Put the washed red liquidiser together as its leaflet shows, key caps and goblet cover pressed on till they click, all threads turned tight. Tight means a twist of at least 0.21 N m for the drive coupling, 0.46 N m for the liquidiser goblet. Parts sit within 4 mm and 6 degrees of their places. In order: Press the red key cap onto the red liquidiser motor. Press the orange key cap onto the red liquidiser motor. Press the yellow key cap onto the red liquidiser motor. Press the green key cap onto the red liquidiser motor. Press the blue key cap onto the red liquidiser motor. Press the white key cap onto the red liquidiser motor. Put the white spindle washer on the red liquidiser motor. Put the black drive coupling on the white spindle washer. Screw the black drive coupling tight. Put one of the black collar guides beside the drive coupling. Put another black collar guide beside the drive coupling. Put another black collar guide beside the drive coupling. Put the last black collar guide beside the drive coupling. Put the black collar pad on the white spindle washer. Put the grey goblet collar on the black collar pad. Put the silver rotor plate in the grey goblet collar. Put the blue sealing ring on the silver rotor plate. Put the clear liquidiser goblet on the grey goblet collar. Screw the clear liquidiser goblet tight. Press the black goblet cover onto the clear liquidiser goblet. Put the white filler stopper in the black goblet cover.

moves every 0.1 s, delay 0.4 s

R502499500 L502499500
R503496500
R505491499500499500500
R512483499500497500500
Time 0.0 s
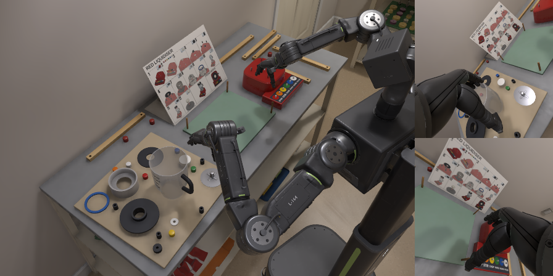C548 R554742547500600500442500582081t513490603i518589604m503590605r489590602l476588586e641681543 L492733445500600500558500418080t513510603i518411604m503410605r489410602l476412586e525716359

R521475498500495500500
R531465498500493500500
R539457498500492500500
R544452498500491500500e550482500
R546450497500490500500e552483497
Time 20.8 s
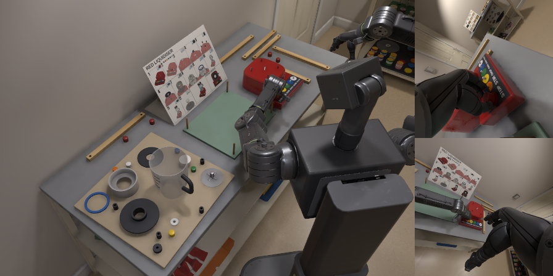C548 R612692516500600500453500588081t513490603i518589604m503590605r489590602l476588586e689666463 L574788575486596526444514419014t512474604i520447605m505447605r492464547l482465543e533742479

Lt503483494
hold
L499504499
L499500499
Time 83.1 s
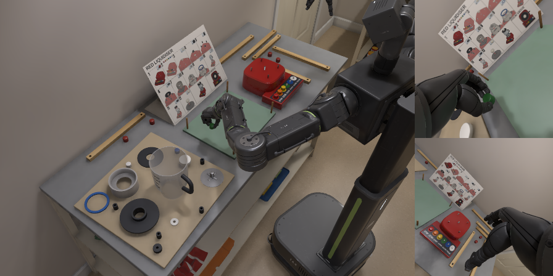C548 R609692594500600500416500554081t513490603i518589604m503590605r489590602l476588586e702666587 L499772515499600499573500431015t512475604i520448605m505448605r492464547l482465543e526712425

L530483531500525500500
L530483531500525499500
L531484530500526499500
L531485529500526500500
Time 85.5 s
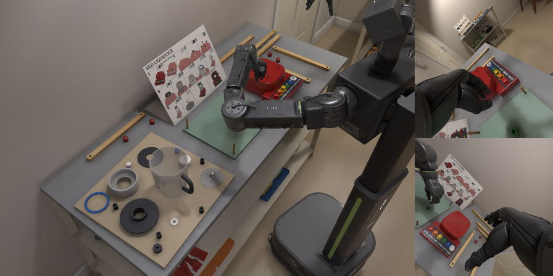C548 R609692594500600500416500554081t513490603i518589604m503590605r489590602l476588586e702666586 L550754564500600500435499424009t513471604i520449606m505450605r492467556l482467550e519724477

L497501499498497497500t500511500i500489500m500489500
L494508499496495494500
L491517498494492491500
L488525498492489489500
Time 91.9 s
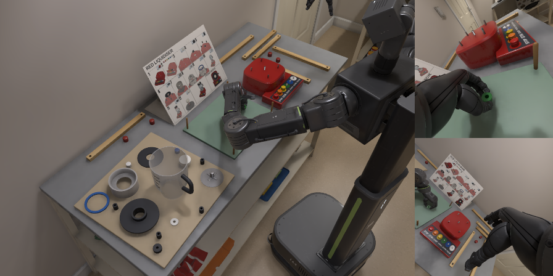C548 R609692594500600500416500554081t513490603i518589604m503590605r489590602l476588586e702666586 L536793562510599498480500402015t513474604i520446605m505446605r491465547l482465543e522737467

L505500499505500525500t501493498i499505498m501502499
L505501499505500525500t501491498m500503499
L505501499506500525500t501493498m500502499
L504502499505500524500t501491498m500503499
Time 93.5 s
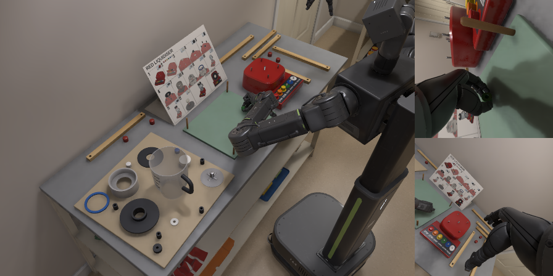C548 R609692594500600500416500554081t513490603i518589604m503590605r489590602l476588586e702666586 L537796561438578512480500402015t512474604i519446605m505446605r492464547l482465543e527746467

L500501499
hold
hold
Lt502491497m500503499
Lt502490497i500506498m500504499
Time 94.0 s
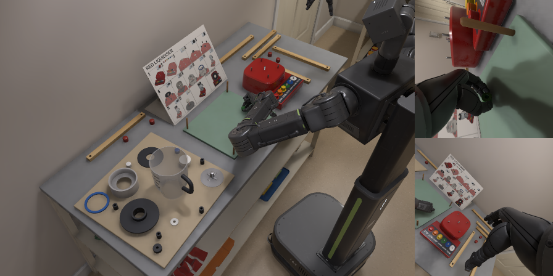C548 R609692594500600500416500554081t513490603i518589604m503590605r489590602l476588586e702666586 L537796561439578512480500402016t512474604i519446605m505446605r492464547l482465543e527746467

Lt502489497i500507498
Lt502492498i499505499m500503499
Lt501497500i499501500m500501500
Lt500501500i499499500m500499500
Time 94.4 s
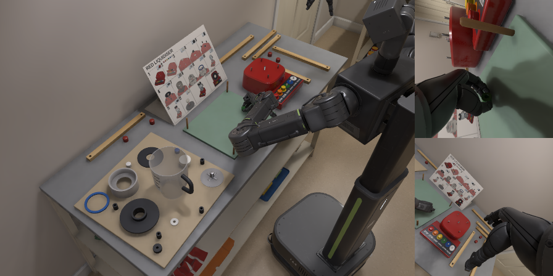C548 R609692594500600500416500554081t513490603i518589604m503590605r489590602l476588586e702666586 L537796561438578512480500402015t512474604i519446605m505446605r492464547l482465543e527747467

Lt500501500i500499500m500498500
Lt500502500i500498500m500498500
Lt500502500i500497500m500497500
Lt500506500i500493500m500494500r500501501l500501501
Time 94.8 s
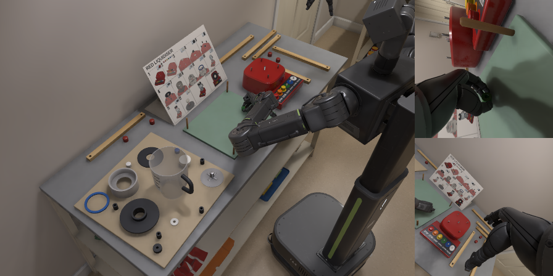C548 R609692594500600500416500554081t513490603i518589604m503590605r489590602l476588586e702666586 L537796561438578512480500402017t512475604i519445606m505446605r492464547l482465543e527747467

Lt500507500i500491500m500494500r500501504
Lt501506500i501491500r500501503l500501503
Lr500501506
Li501496500l501501505
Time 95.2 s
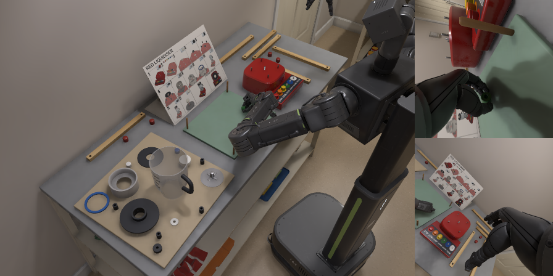C548 R609692594500600500416500554081t513490603i518589604m503590605r489590602l476588586e702666586 L537796561439578512480500402023t512478604i519443605m505442605r492464547l482465543e527747467

L501498500
L500497500r500500502l500500502
L500496500500500498500l500500502
L500497499499500494500i500502500
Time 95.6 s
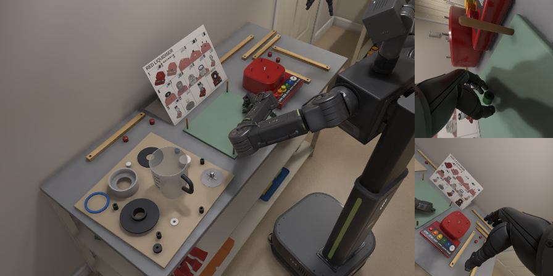C548 R609692594500600500416500554081t513490603i518589604m503590605r489590602l476588586e702666586 L537796561439578512480500402034t513484604i520436605m505437605r492466553l482466546e527747467

L499498499498500489500i500503500
L498498499497500484500i500503500
L497497500496500480500
L497497500496500478500
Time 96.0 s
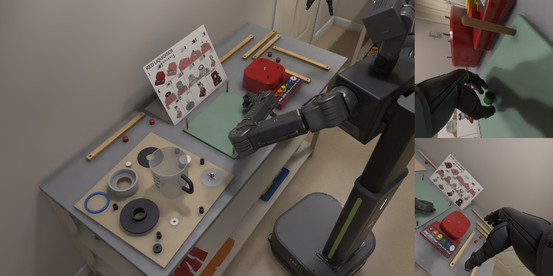C548 R609692594500600500416500554081t513490603i518589604m503590605r489590602l476588586e702666586 L537796562439579512480500402036t513484604i520434605m505437605r492466555l482467549e527746467

L497497500496500476500
L496497500496500476500
L496498500495500475500
L496498500495500475500
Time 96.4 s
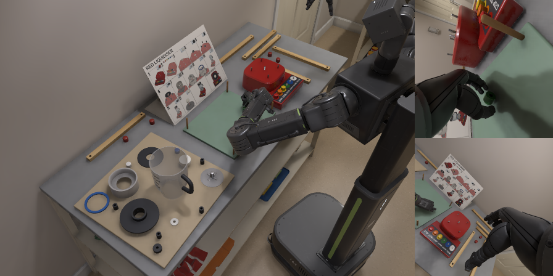C548 R609692594500600500416500554081t513490603i518589604m503590605r489590602l476588586e702666586 L537796561457590508480499402034t513484604i520437605m505437605r492466555l482467550e524742466

L497498500495500475500
L496498501496499475500
L496499500496499475500
L496499501496500475500
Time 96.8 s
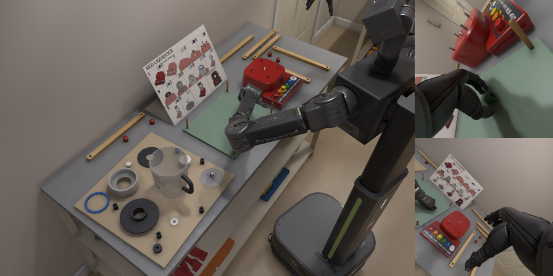C548 R609692594500600500416500554081t513490603i518589604m503590605r489590602l476588586e702666586 L536795562479598504480499402034t513484604i520437605m505437605r492466555l482467550e523739466

L497499500496500475500
L497499501496500475500
L497500500495500475500
L497500500495500475500
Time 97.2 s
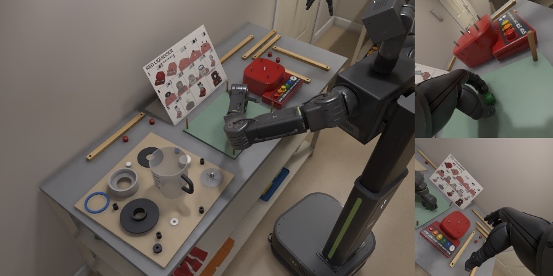C548 R609692594500600500416500554081t513490603i518589604m503590605r489590602l476588586e702666586 L536795562506600498480500402034t513484604i520437605m505437605r492466555l482467550e522737467

L498500500496500477500
L498500500496500479500
L499500500497500483500
L499500500498500487500
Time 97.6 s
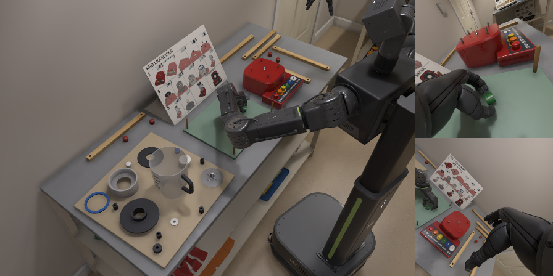C548 R609692594500600500416500554081t513490603i518589604m503590605r489590602l476588586e702666586 L535795562536593492480500402034t513484604i520437605m505437605r492466555l482467550e523740471

L500500499499500492500
L500500499
hold
hold
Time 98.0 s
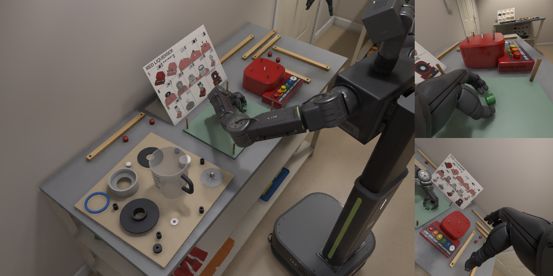C548 R609692594500600500416500554081t513490603i518589604m503590605r489590602l476588586e702666586 L535795562555583489480500402034t513484604i520437605m505437605r492466555l482467550e526743476

hold
L503501499e499497501
L506503498
hold
L504502498
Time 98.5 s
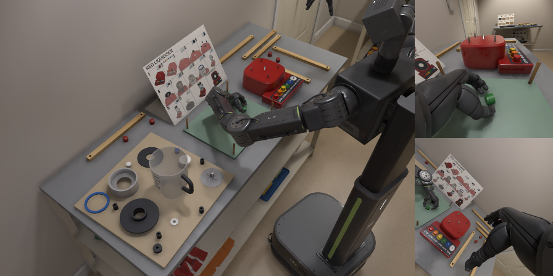C548 R609692594500600500416500554081t513490603i518589604m503590605r489590602l476588586e702666586 L535795562558581488480500402034t513484604i520437605m505437605r492466555l482467550e526744476

hold
hold
hold
Lt500495500i500505500m500505500
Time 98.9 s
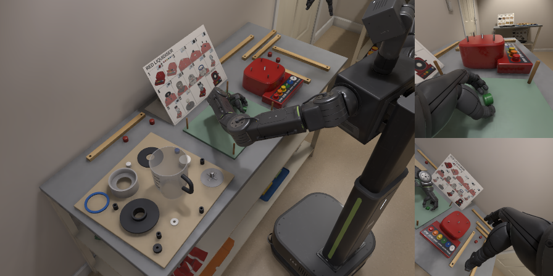C548 R609692594500600500416500554081t513490603i518589604m503590605r489590602l476588586e702666586 L536796562558581488480500402034t513484604i520437605m505437605r492466555l482467550e526743476

Lt500490500i500511500m500510500
Lt500489500i500511500m500511500
Lt500497500i499501500m500501500
Lt501494498i499502499m500503499r500500498l500500499
Lt501489497i499505498m500504498l500500498
L501499499t500494498i500504499m500503499r500500497l501500498
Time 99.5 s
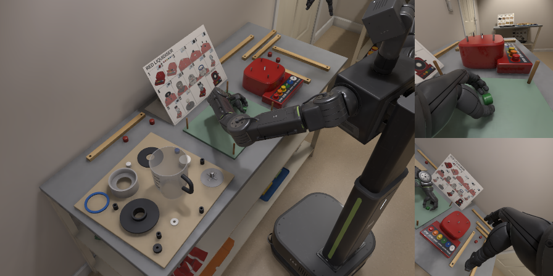C548 R609692594500600500416500554081t513490603i518589604m503590605r489590602l476588586e702666586 L536796562558581488480500402026t513480604i520442605m505441605r492466555l482467550e526743476

L501496499t500495499i500505499m499504499l501500498
L501494499500500502500i499504499r500500498l501500498
L501493499500500504500t501494499r500500498l500500498
L502493499501500509500r500500498l500500498
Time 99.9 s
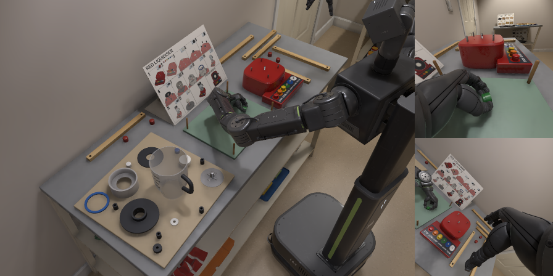C548 R609692594500600500416500554081t513490603i518589604m503590605r489590602l476588586e702666586 L536796562558581488480500402017t513474604i520445605m506444605r492466554l482467549e526743476

L502493499503500513500
L503494499504500518500t500493498r500500498l500500498
L504496499505500521500
L505497499505500523500
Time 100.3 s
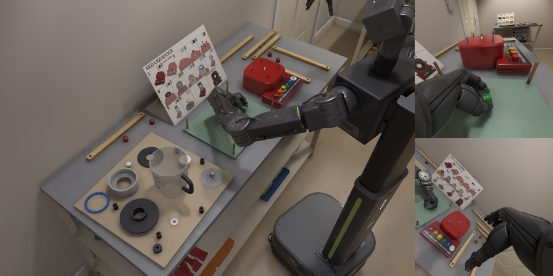C548 R609692594500600500416500554081t513490603i518589604m503590605r489590602l476588586e702666586 L536795561556582488480500402016t513475604i520446605m505445605r492466551l482467546e525742475

L505498499505500524500t500491498i500505499m500505499r500499499l500499499
L504497499505500524500t501490497
L505498499505500524500m500506498
L505499498505500524500t501489497i499505499r499499499l500499499
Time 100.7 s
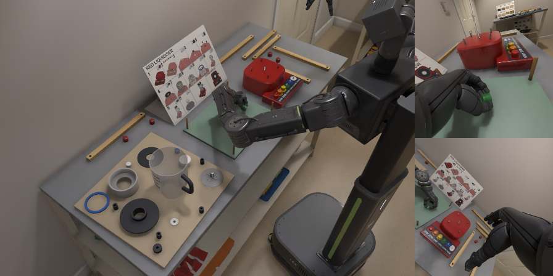C548 R609692594500600500416500554081t513490603i518589604m503590605r489590602l476588586e702666586 L536794561541591491480500402016t513475604i520446605m505445605r492466549l482467544e523739471

L506499498505500525500
L505499498505500525500
L505500499505500525500
L504500499505500525500
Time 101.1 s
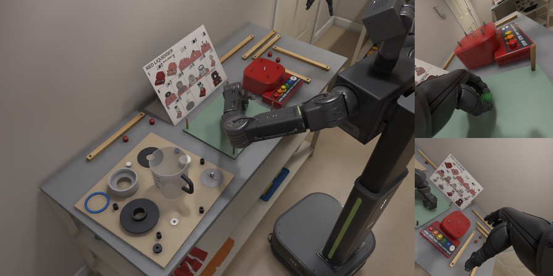C548 R609692594500600500416500554081t513490603i518589604m503590605r489590602l476588586e702666586 L537794561513599497480500402015t513474604i520447605m505445605r492466548l482466543e521735467

L505500499505501525500t500491498r500499499
L505500499505501525500t500493498i500504499m500505498
L505501499505500525500r500499500
L504501499505500524500t500492498
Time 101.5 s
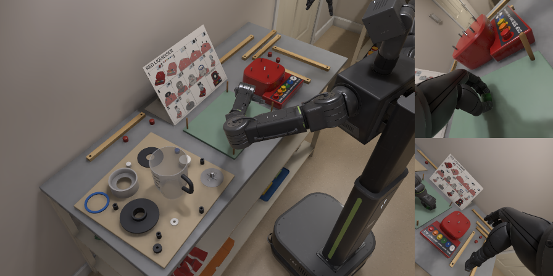C548 R609692594500600500416500554081t513490603i518589604m503590605r489590602l476588586e702666586 L537794561485599502480500402015t513474604i520447605m505445605r491465547l482465543e522736466

L504503499505500523500t500490497
L503504499504500519500t501489497i499504499m500505498
L503506499503500515500t501488497m500506498
L502506499502500511500t501492498i499503499m500504499
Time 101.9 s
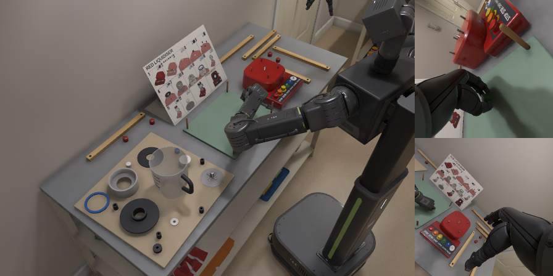C548 R609692594500600500416500554081t513490603i518589604m503590605r489590602l476588586e702666586 L538794561462592507480499402016t512475604i520447605m505446605r491464547l482465543e523739466

L501505499
L501504499t501493498m500505498
hold
hold
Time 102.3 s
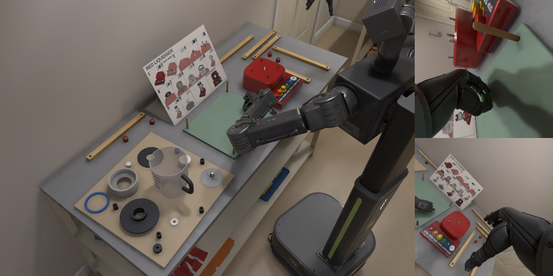C548 R609692594500600500416500554081t513490603i518589604m503590605r489590602l476588586e702666586 L538795561443581512480500402015t512474604i520447605m505445605r491464547l482465543e525744468

Lt501490497i500504499
L500501499t501489497m500505498
Lt501488497m500506498
Lt501491498m500504499
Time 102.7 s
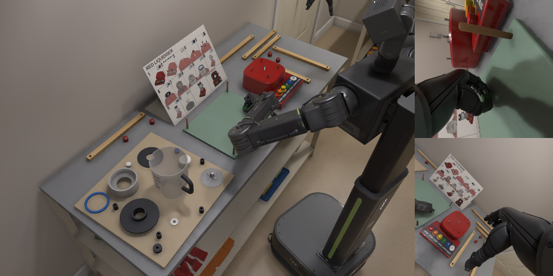C548 R609692594500600500416500554081t513490603i518589604m503590605r489590602l476588586e702666586 L538796561438578512480500402016t512475604i520447605m505446605r491464547l482465543e526745468

Lt500497500i500501500m500502500
Lt500501500i500499500m500499500
Lt500501500i500498500
Lt500502499i500497500m500498499
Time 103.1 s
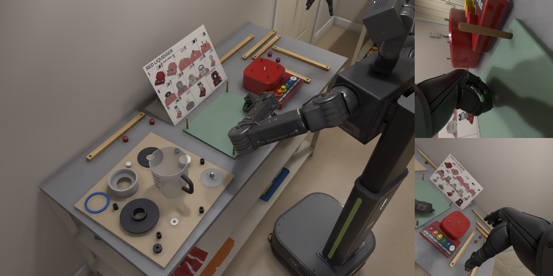C548 R609692594500600500416500554081t513490603i518589604m503590605r489590602l476588586e702666587 L538796561438578513480500402015t512474604i520447605m505446605r491464547l482465543e526745468

Lt500502499i500496500m500497499
Lt500506500i500492501m500494500r500501501l500500501
Lt501506501i501489501m500494501r500500503
Li501487501r500502505l500502504
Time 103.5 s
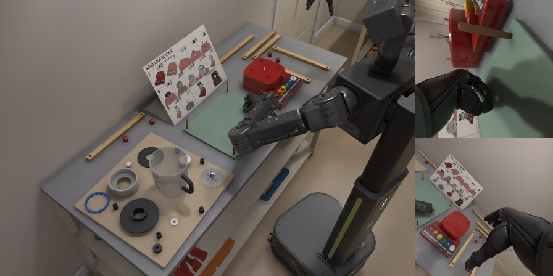C548 R609692594500600500416500554081t513490603i518589604m503590605r489590602l476588586e702666587 L538796561438578513480500402018t512477605i519447605m505444605r491464547l482465543e526745468

Lt501503500i501488501m500498500r500501503l500501503
Li502489501r500502503l501501505
Lr500501503
L500500500l501501502
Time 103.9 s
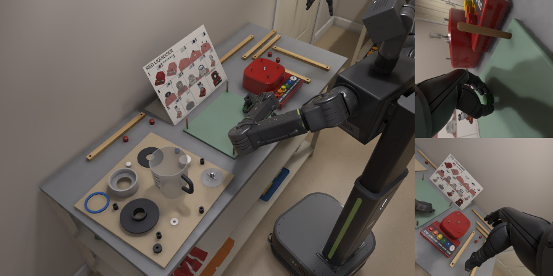C548 R609692594500600500416500554081t513490603i518589604m503590605r489590602l476588586e702666587 L538797561438578512480500402027t512481604i519444604m505439605r491465548l481465543e526745468

L500496500500500499500i502492501l500500501
L500492500499501498500r500500501l500500501e496492501
L500491500499502496500l500500501e494489500
L500492500498503494500i500503500
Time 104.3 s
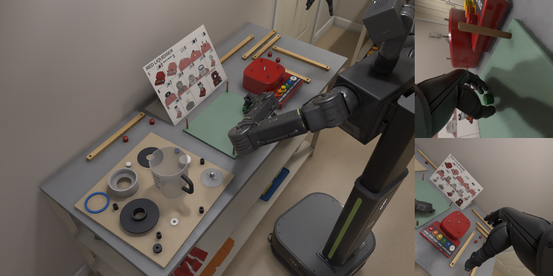C548 R609692594500600500416500554081t513490603i518589604m503590605r489590602l476588586e702666586 L538796561438578512480500402034t513484605i519438605m505437605r491467553l482467548e526745468

L499494499498504492500i499506499
L499495499497504491500i499506499
L499495499497505491500
L499495500497504491500
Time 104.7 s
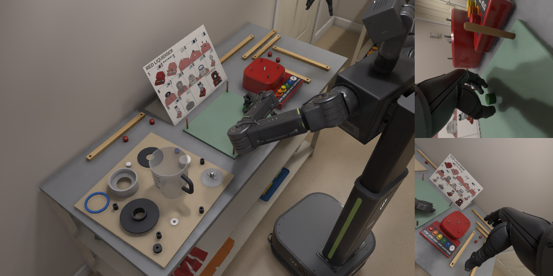C548 R609692594500600500416500554081t513490603i518589604m503590605r489590602l476588586e702666587 L538795561440579512479499402038t513484604i521430606m505437605r492467555l482467550e525744468

L499495499497504491500
L498496499497504491500
L499496499497505491500
L499496500498505491500
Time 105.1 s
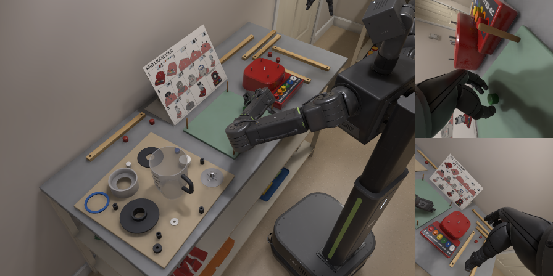C548 R609692594500600500416500554081t513490603i518589604m503590605r489590602l476588586e702666586 L538794561448584512475499403035t513484604i520437605m505437605r492467555l482467550e523740467

L499496499498504491500
L498495499498504491500
L499496499497504491500
L499495500497504491500
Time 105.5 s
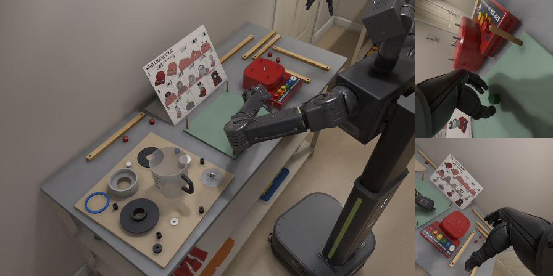C548 R609692594500600500416500554081t513490603i518589604m503590605r489590602l476588586e702666586 L538793561457589512470498405035t513484604i520437605m505437605r492467555l482467550e522737466

L499496500497504491500
L499496500497504491500
L499496499498504491500
L499496499498504492500
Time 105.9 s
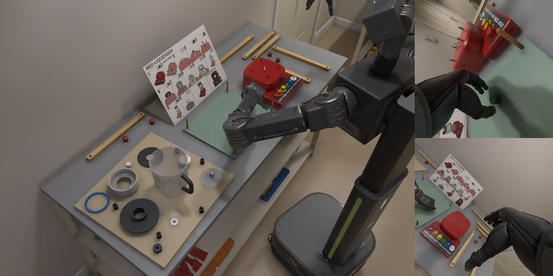C548 R609692594500600500416500554081t513490603i518589604m503590605r489590602l476588586e702666586 L537791561468594511464499407035t513484604i520437605m505437605r492467555l482467550e520733466

hold
hold
hold
hold
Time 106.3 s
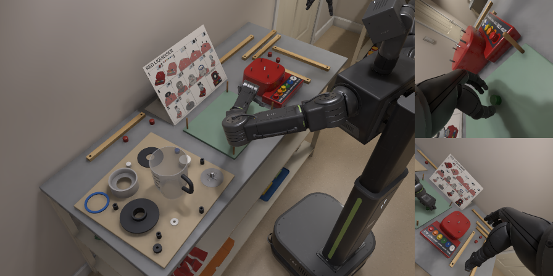C548 R609692594500600500416500554081t513490603i518589604m503590605r489590602l476588586e702666586 L537791561476597509461499408035t513484604i520437605m505437605r492467555l482467550e520731466

hold
L501505499
L501511499
L501516499
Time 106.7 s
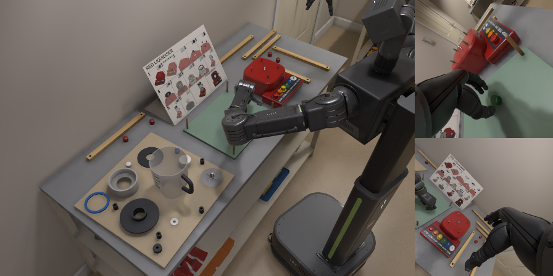C548 R609692594500600500416500554081t513490603i518589604m503590605r489590602l476588586e702666586 L537790561481598508458500409035t513484604i520437605m505437605r492467555l482467550e519730466

L501516499
L501511500
hold
hold
hold
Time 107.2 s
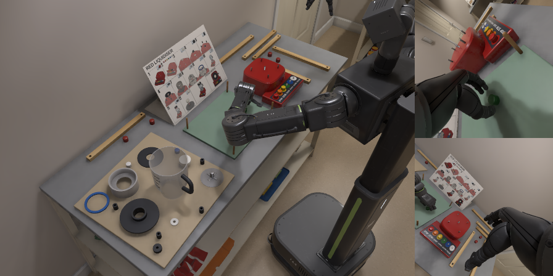C548 R609692594500600500416500554081t513490603i518589604m503590605r489590602l476588586e702666586 L537793561481598508459500409035t513484604i520437605m505437605r492467555l482467550e520732467

hold
Lt500495500i500505500m500505500
Lt500489500i500510500m500511500
Lt500489500i500511500m500511500
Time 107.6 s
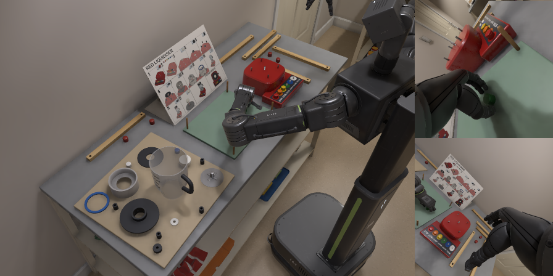C548 R609692594500600500416500554081t513490603i518589604m503590605r489590602l476588586e702666586 L537796561481598508458500409035t513484604i520437605m505437605r492467555l482467550e520733467

Lt500497499i500501500m500501499
Lt500494498i499501499m500502498r500499499l500500499
Lt501489497i499503499m500504498r500500497l501500498
L501495499i499505499
L501487499m500505499r500500498l501500498
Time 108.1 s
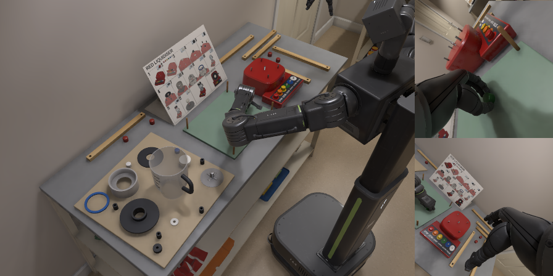C548 R609692594500600500416500554081t513490603i518589604m503590605r489590602l476588586e702666586 L537796561481598508458500409018t513476605i520446605m505446605r492467555l482467550e520733467

L504481500500501500500i499506498m500506498r500500498l501500498
L508479501500503500500t500491497r500500498
L518478504500508500500i499506499r500500498l500500498
L530476507500514500500t500490497i500505499r500500498l500500498e498490514
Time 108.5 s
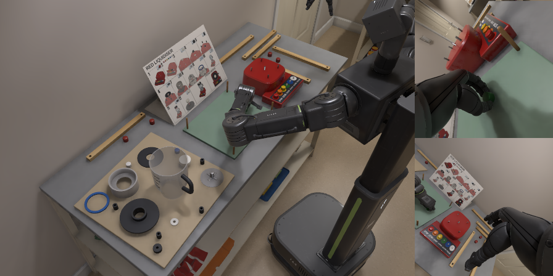C548 R609692594500600500416500554081t513490603i518589604m503590605r489590602l476588586e702666586 L537795561481598508458500409016t513474604i520445605m505446605r492467552l482467548e520733467

L541473511500519500500
L549471513500523500500
L553472516500525500500i499504499r500499498l500499499
L554474517500526500500
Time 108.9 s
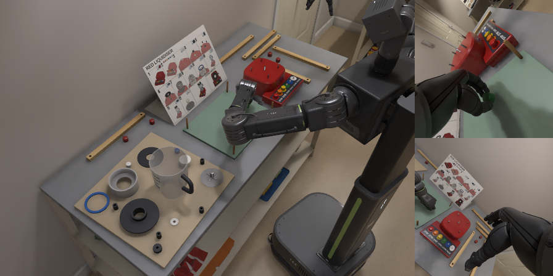C548 R609692594500600500416500554081t513490603i518589604m503590605r489590602l476588586e702666586 L542788562482598510452500412015t513475604i520446605m506447605r492467550l482467545e519730468

L554479521500526499500
L553484525500525499500
L552491530500525499500r500499499l500499499
L551497536500525500500e524503558
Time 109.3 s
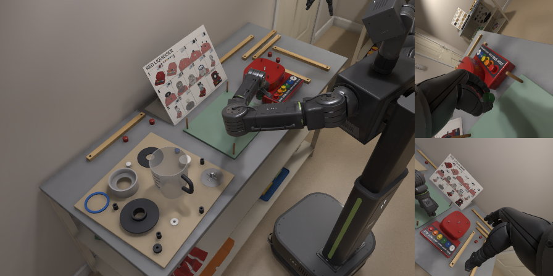C548 R609692594500600500416500554081t513490603i518589604m503590605r489590602l476588586e702666586 L558779567484598514431499428015t513475604i520446605m506447605r492466548l482466544e520727477

L547503542500526500500e530504560
L543507546500526500500
L536509545501523500500
L529510540501519500500
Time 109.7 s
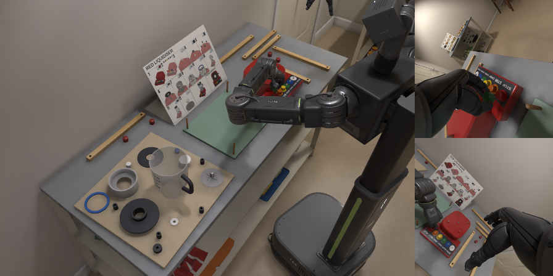C548 R609692594500600500416500554081t513490603i518589604m503590605r489590602l476588586e702666586 L575775577489598517414500450015t513475604i520446605m506446605r492465547l482465543e525728493

L520511529501514500500
L512513517
L505512507501504500500
hold
